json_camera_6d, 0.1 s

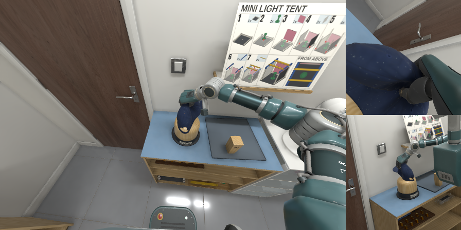R 79 -49 664, 10 33 94, -97 -18 16, 0, tips 8 39 124, 20 48 120, 4 53 121, -12 45 114, -23 47 102. Base. Camera 705, 0 -66 -75
{"arm": {"position": [0.079, -0.049, 0.664], "rotation": [-0.220, 0.926, -0.306, -0.971, -0.176, 0.164], "gripper": 0.000, "thumb": [0.008, 0.039, 0.124], "index": [0.020, 0.048, 0.120], "middle": [0.004, 0.053, 0.121], "ring": [-0.012, 0.045, 0.114], "little": [-0.023, 0.047, 0.102]}, "base": [0.000, 0.000, 0.000]}

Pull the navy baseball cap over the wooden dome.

{"arm": {"position": [0.076, -0.042, 0.675], "rotation": [-0.220, 0.927, -0.305, -0.970, -0.176, 0.165], "gripper": 0.000, "thumb": [0.008, 0.050, 0.120], "index": [0.020, 0.043, 0.117], "middle": [0.005, 0.045, 0.116], "ring": [-0.011, 0.043, 0.113], "little": [-0.023, 0.047, 0.103]}, "base": [0.000, 0.000, 0.000]}
